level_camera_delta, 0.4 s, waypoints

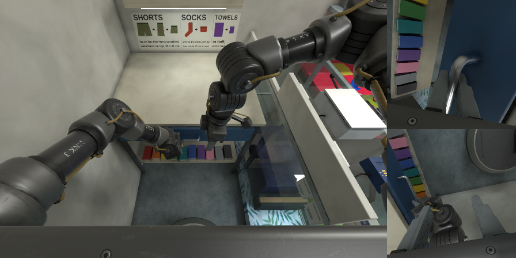R 53 485 301, -14 99 0, 1 0 -100, 56. L -94 782 484, -1 72 69, 0 -69 72, 12. Base. Head 0 54. Camera 827, 0 81 58, 100 0 0

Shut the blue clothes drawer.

R501500501500500501500 L502500512501500500488 B500500500 E500498
